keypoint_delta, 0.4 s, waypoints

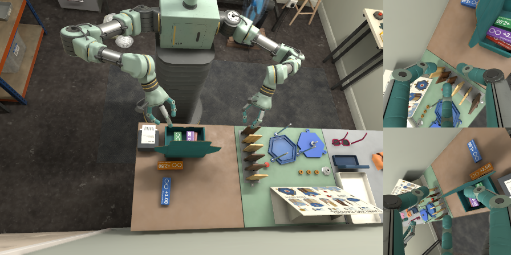R 18 831 371, 42 76 -50, -29 63 72, 65, tips 0 -42 147, 35 20 147, -34 20 146. L 410 897 410, -20 77 -61, -86 17 49, 40, tips 0 27 147, 25 -14 146, -24 -14 147. Base. Camera 1304, 13 92 38, 99 -14 0

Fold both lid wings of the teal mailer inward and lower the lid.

R454533460553490559581449519t500514500i488493500m512493500 L486515466500504515486532545t500496499i495503499m506503498 B500500500
